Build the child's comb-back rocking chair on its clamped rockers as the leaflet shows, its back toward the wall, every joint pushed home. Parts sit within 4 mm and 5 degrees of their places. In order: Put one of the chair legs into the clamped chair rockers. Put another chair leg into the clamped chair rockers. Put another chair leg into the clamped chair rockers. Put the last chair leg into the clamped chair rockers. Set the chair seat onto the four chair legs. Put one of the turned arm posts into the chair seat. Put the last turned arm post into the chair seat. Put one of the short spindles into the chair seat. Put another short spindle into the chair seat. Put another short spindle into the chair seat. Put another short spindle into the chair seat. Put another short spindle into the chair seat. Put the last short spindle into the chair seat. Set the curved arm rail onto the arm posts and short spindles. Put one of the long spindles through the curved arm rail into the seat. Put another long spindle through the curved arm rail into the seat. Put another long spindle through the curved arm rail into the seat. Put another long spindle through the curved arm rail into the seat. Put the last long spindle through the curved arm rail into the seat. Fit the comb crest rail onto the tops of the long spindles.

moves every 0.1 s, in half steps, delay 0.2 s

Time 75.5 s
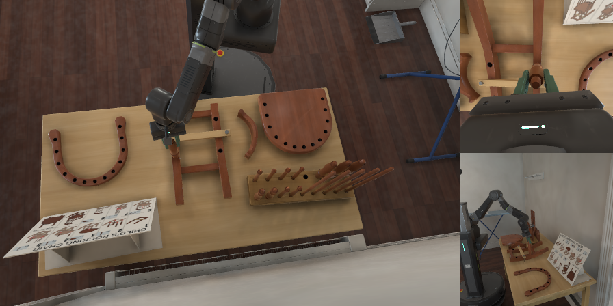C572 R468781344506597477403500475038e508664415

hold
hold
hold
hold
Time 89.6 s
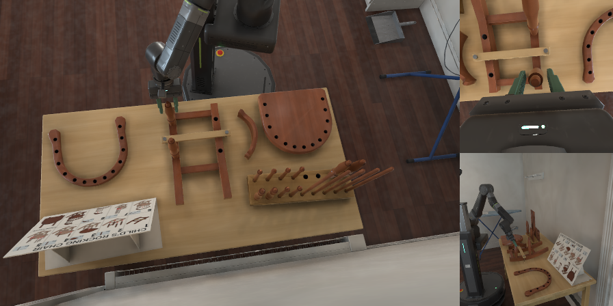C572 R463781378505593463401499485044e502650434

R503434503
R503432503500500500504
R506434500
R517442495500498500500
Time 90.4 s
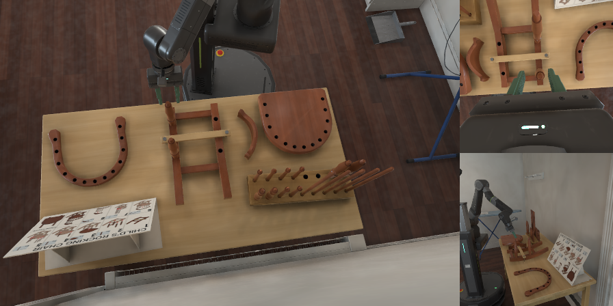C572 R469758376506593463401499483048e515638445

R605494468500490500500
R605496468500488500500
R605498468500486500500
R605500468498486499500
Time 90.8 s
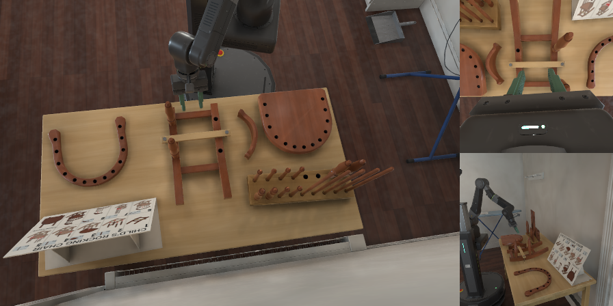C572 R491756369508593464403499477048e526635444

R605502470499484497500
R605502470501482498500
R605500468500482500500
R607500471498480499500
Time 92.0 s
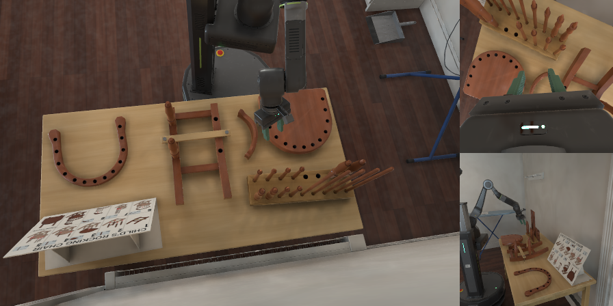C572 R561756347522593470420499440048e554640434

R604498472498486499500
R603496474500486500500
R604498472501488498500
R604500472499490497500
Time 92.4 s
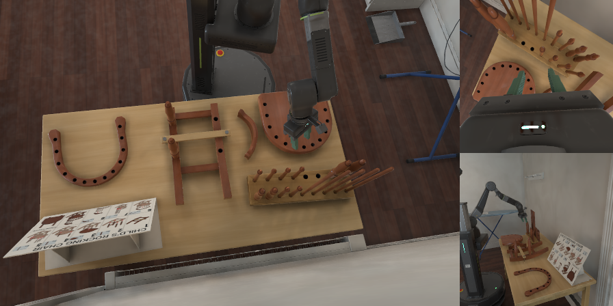C572 R584756340525593473428500431048e564645429

R604504472498492499500
R601508473498492499500
R600514473500494500500
R591522474500494500500
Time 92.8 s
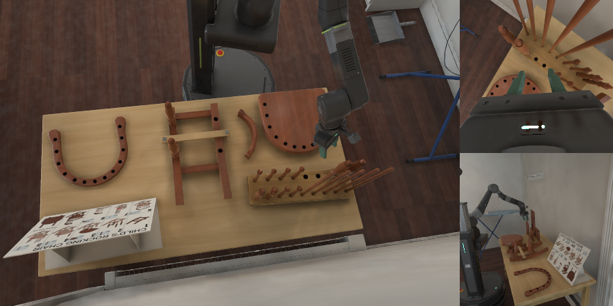C572 R607757333527593475433500426048e576653424

R566528484
R535528492499498497500
R513516499499498497500
hold
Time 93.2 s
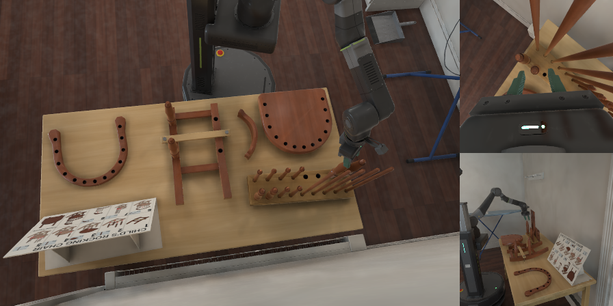C572 R625764328528593476436500423048e584662419

hold
hold
R497498501
hold
R497498501
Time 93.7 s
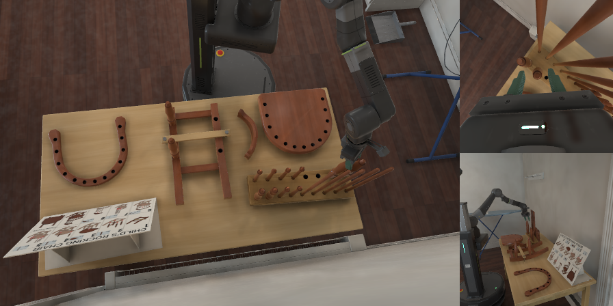C572 R626764328529593476436500423048e584663418

R495498502
hold
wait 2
R499516502
R500534504
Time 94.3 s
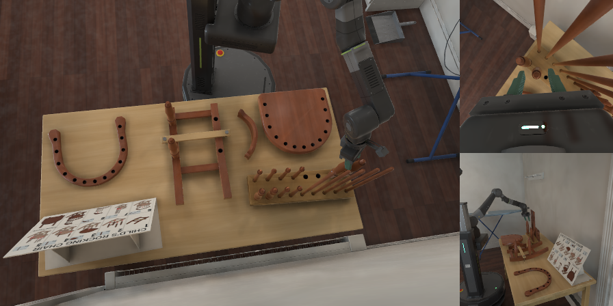C572 R625764328529593476436500423048e584662418

R500546504
R499546502
R499544502
R499538502
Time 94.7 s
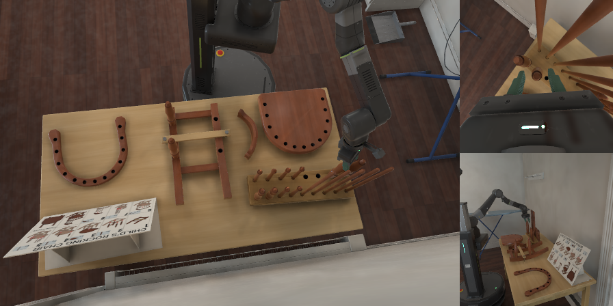C572 R625774328529593476436500423048e586667416

R499530502
R497520501
R497510501
hold
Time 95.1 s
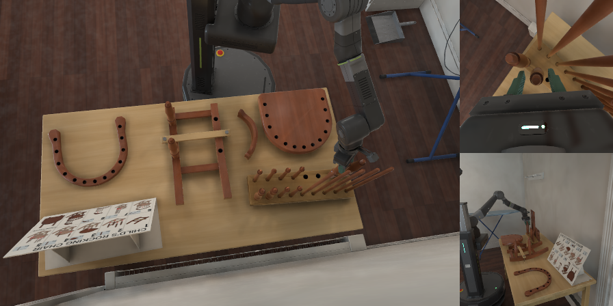C572 R625781328529593476436500423048e587670413

R499498502
R499498502500500500460
R499498502500500500460
R499496502498500499460
hold
R497498503500500500500
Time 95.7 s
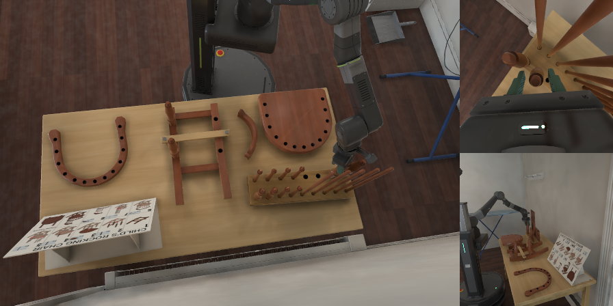C572 R625782328529593476436500423048e587671413

R497500503500500500470
hold
hold
hold
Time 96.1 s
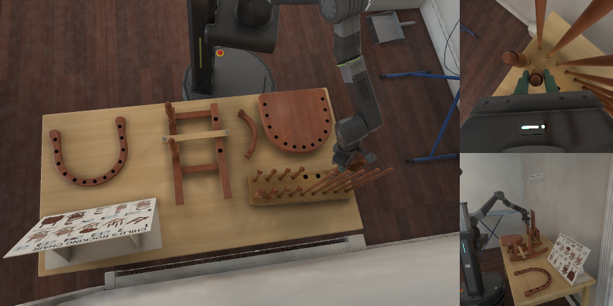C572 R625782328529592476436500423029e587670413

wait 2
R499478502
R497456501
R492442504
R481444506500502500500
R453454512
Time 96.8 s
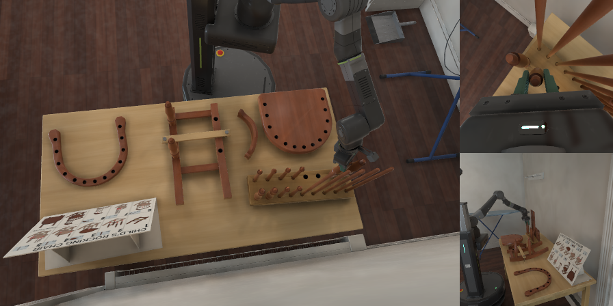C572 R625776328529593476436500423029e585666416

R427464520500504500500
R409474522500506500500
R402482524500506500500
R399490525500508500500
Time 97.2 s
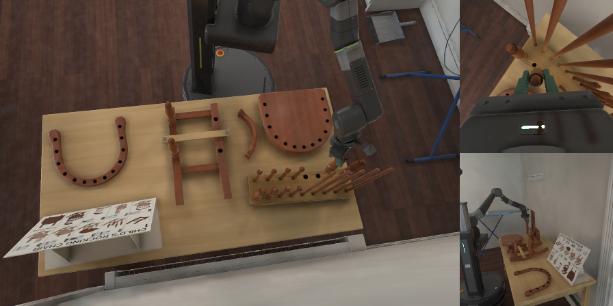C572 R613767331528593475434500425029e577657420

R399496527502508501500
R399498525502510501500
R400498523500510500500
R398496522499510502500
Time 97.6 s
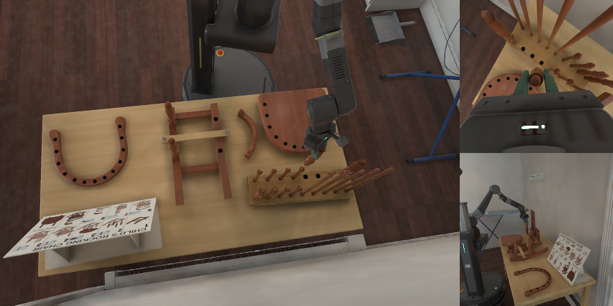C572 R591765336527593474430500429029e566650423

R398496522499512502500
R399496520500512500500
R399496518500512500500
R399496518500510500500
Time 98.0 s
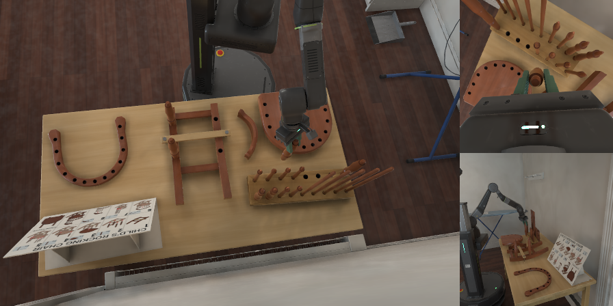C572 R568765341525593471424500435029e555646426

R399496518500510500500
R398496516500508500500
R400498517501508503500
R400500517501508503500
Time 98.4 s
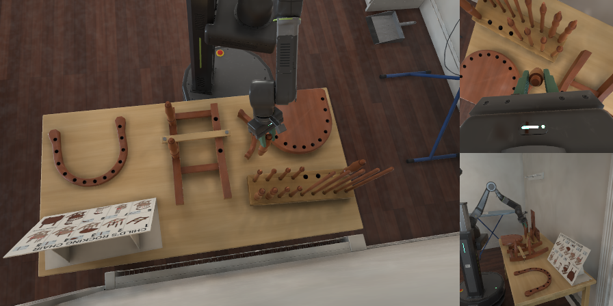C572 R546764345523592469419500441029e544644428

R400504517500506500500
R405516516500504500500
R416524514
R445530510499502502500
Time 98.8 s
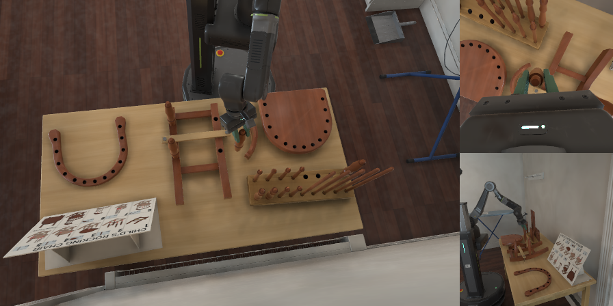C572 R521766349521593469416500445029e533645428

R472532507
R490520505500502500500
hold
hold
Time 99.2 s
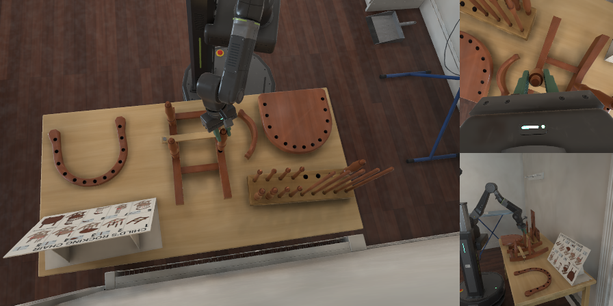C572 R512772350520593468416500446029e528648424

hold
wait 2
R506498500
hold
hold
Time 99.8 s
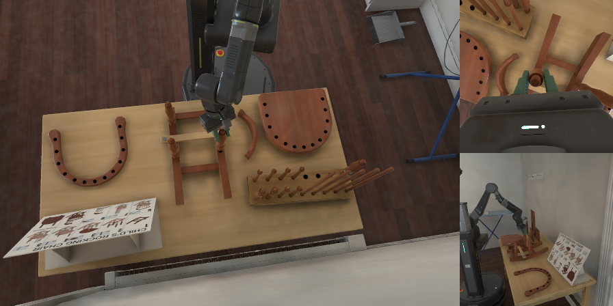C572 R512772350520593468416500446029e529648424

hold
R501510503
R500520504
R501524503
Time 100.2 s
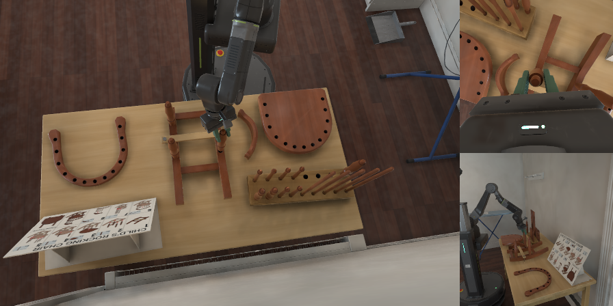C572 R513774350520593468416500446029e529648424

R501524503
R501524503
R501522503
hold
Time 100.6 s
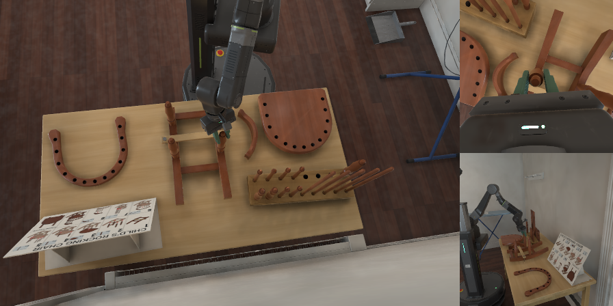C572 R513779350520593468416500446029e528651421

R501504503
hold
hold
R501504503499500502514
hold
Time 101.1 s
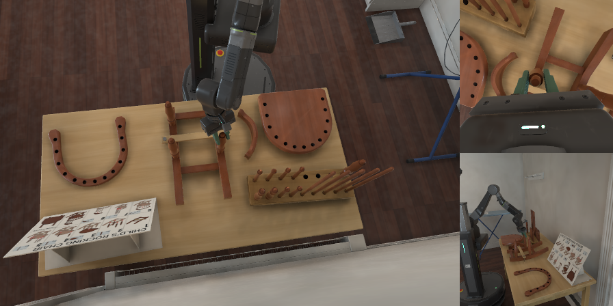C572 R513780350521592468416500446029e527652420

R502504501
R502504501500500500500
hold
hold
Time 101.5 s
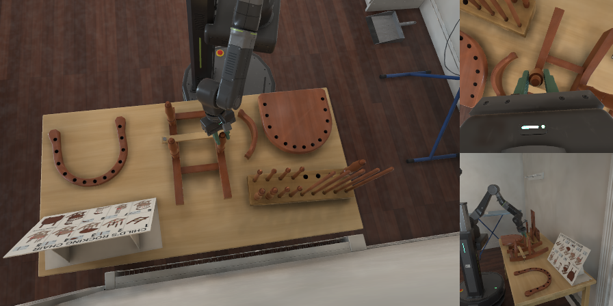C572 R513781350521592468416500446043e527652420

hold
hold
hold
hold
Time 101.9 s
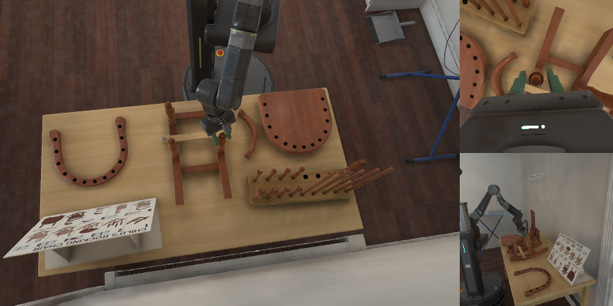C572 R513781350520592468416500446043e527652420

hold
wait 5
R501474503
R501450503
R501436503
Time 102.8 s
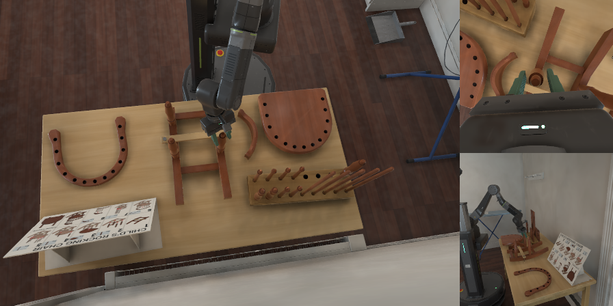C572 R513779350520592468416500446043e528651421

R502434501500500500504
R506434500
R513440499
R538452495
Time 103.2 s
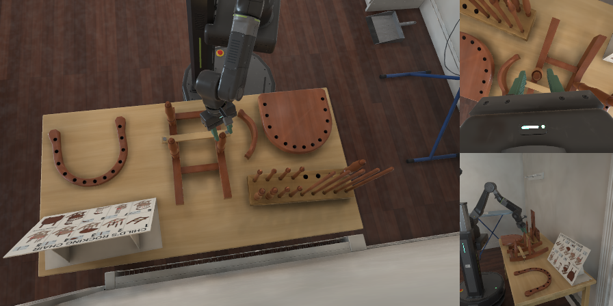C572 R514763350520592468416500446047e530644429

R565462492
R588474487
R600486483
R604496483
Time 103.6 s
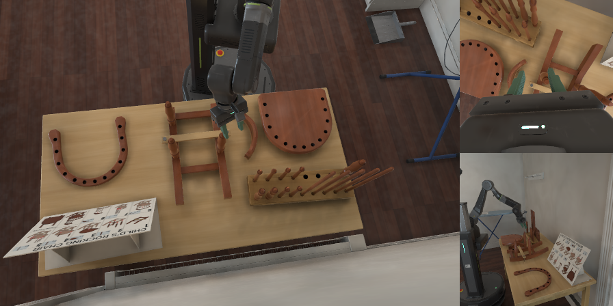C572 R529756348520592468415500447047e537640434

R604500485
R604502485
R604502485
R604502485
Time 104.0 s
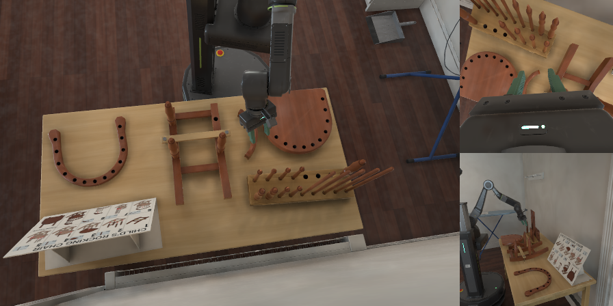C572 R549756344520593468415500447047e548640433

R604500485
R604500485
R604500485
R604498485
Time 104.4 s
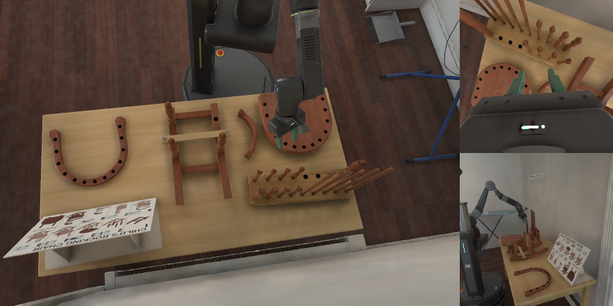C572 R575757339520593468415500447047e559643431

R604498485
R604496485
R603498487
R601498486500500500500
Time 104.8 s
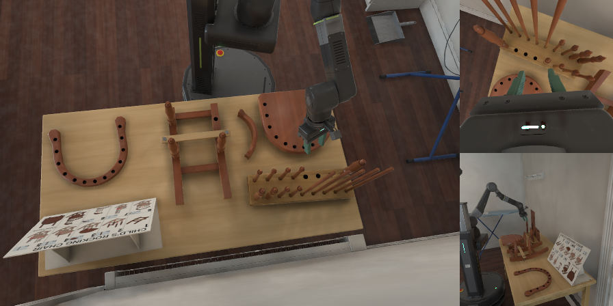C572 R598756335520593468415500447047e570647429

R602498484
R602502484
R601506486
R597514486
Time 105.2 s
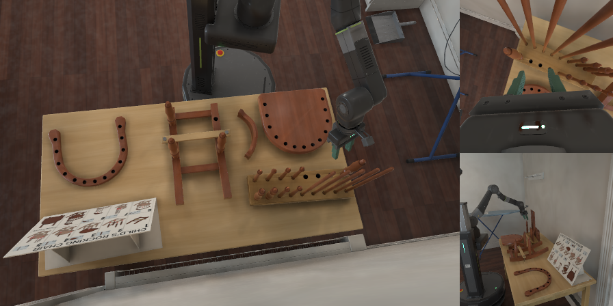C572 R621757331519593468415500447047e582654426

R588522487
R560530492
R533530497
R511516500
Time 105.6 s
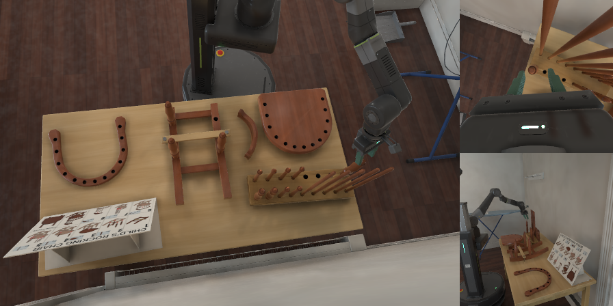C572 R637762329519593468415499447047e592663423

hold
hold
hold
hold
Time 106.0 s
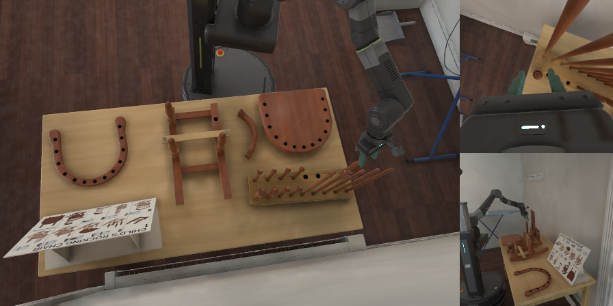C572 R638764329520593468415500447047e594665422

hold
R497498503
R495498502
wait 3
R497516501
R497534503
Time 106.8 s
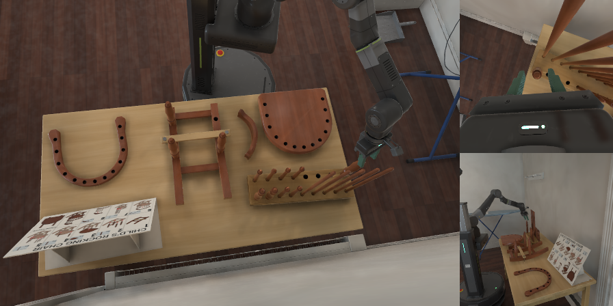C572 R638765329520593468415500447047e593665422

R497544501501500498500
R499546502
R499544502
R499538504
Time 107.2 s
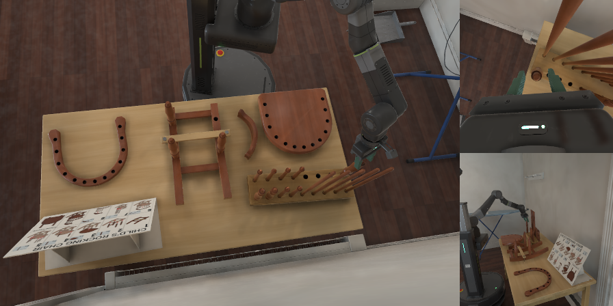C572 R638774329520593469415501447047e595669419

R497530503
R497522501
hold
R499502502
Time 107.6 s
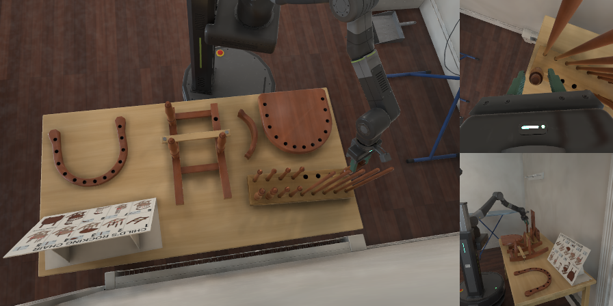C572 R638781329520593468415501447047e596673417

R499498502500500500460
R499498504500500500460
R497498503500500500460
R497496501500500500467
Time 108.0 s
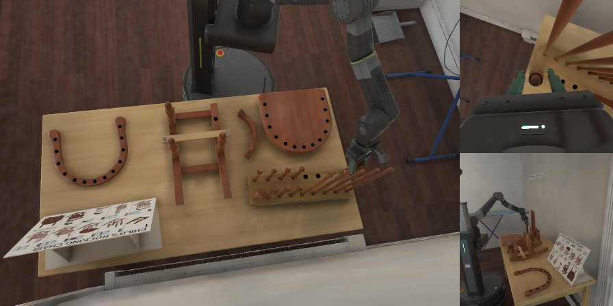C572 R638782329520593469415501447031e596673417

hold
hold
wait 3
R499476502
R497454503
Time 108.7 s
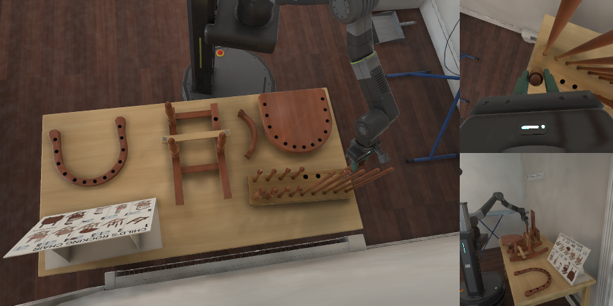C572 R638782329520593469415501447030e596673417

R489444507
R477450511
R452458521
R425466530
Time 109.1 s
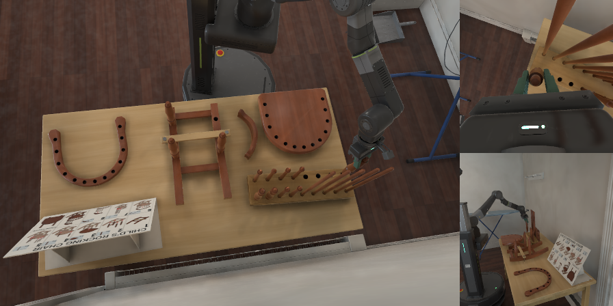C572 R635772330520593469415500447030e593667420

R410476537
R405484540
R402490541
R400496540
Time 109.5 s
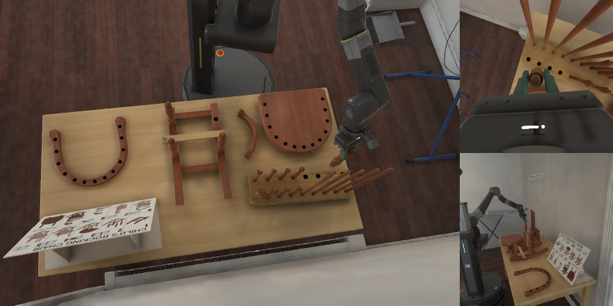C572 R617766337521593468416501447030e583655426

R400498540
R402498541
R404498541
R404500541
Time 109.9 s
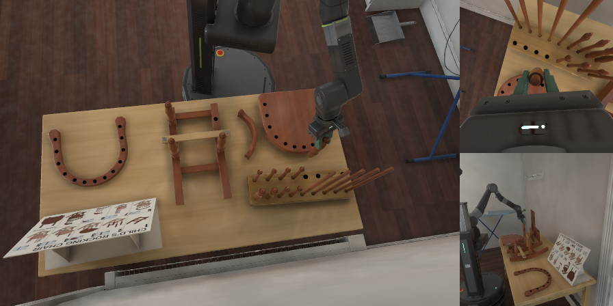C572 R593766347521593469416501447030e571647430

R402498541
R402498541499500502500
R404498541
R405498544
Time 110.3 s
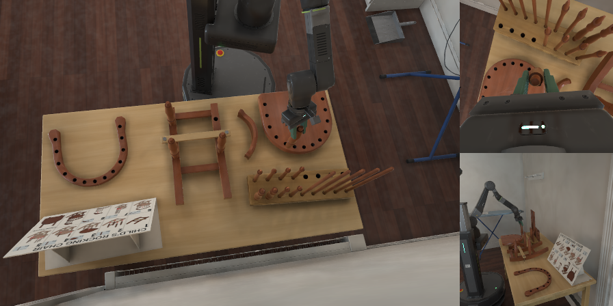C572 R574766355520593468416500446030e560641434

R403496543
R404496541
R406496542
R407496545
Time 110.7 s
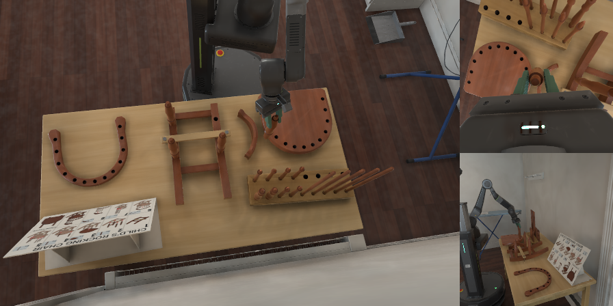C572 R550766365520593468416500446030e550637439

R406494547
R405496544
R405500544
R407504545
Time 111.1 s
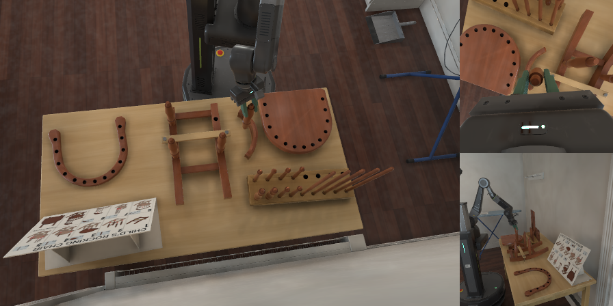C572 R528765375520593468416500446030e539634444

R411512544
R420522539
R445530527
R471532515
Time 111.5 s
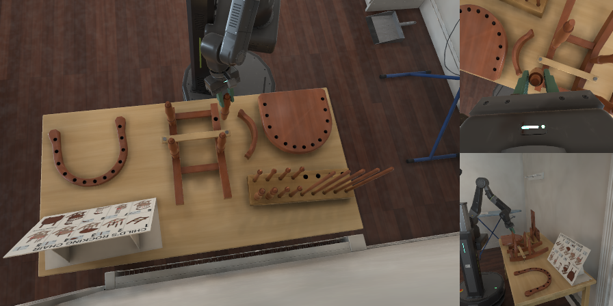C572 R511768383521592468416500446030e528635445

R491520507
hold
hold
hold
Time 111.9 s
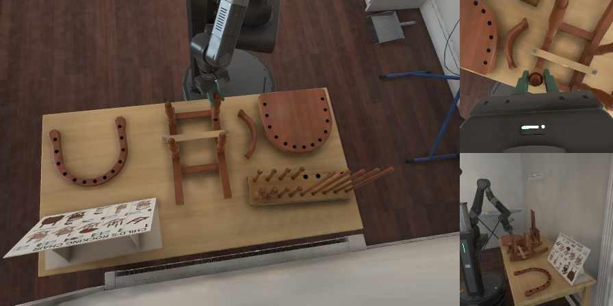C572 R507772385520593468416500446030e525637442

hold
hold
R504498501
R506500500
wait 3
